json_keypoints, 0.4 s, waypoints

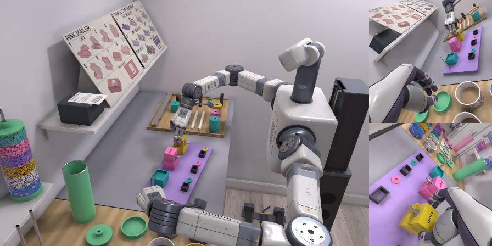R 519 -104 97, 18 -2 -98, 14 99 1, 61, tips 15 8 124, 24 84 125, 6 84 125, -10 41 60, -22 40 55. L 490 424 172, 17 -29 -94, -47 81 -34, 5, tips 15 -37 124, 24 -57 125, 6 -56 126, -10 -40 66, -22 -39 60. Base. Camera 290 1060 861, 15 -85 -50, -98 -18 1
{"right": {"points": [497.6, -102.1, 215.1, 513.3, -144.4, 96.8, 524.5, -64.4, 97.2], "thumb": [14.9, 8.3, 124.2], "index": [23.8, 84.3, 125.1], "middle": [6.1, 84.1, 125.1], "ring": [-9.8, 41.1, 60.3], "little": [-21.6, 40.1, 54.8]}, "left": {"points": [468.9, 459.4, 284.9, 483.7, 434.2, 167.9, 495.3, 414.1, 176.3], "thumb": [14.7, -36.8, 124.2], "index": [23.7, -56.7, 125.4], "middle": [6.4, -56.1, 125.7], "ring": [-9.7, -40.5, 66.2], "little": [-21.6, -39.2, 59.9]}, "base": [0.0, 0.0, 0.000]}

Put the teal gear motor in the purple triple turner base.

{"right": {"points": [497.6, -102.0, 225.1, 513.3, -143.7, 106.8, 524.3, -65.1, 107.2], "thumb": [14.8, 9.1, 124.3], "index": [24.0, 84.3, 125.1], "middle": [6.0, 83.9, 125.1], "ring": [-9.8, 40.8, 65.1], "little": [-21.2, 39.4, 58.9]}, "left": {"points": [468.8, 459.4, 285.0, 483.7, 434.2, 168.0, 495.3, 414.2, 176.4], "thumb": [14.6, -36.8, 124.2], "index": [23.7, -56.8, 125.4], "middle": [5.9, -56.3, 125.5], "ring": [-9.7, -40.8, 66.3], "little": [-21.4, -39.3, 60.0]}}
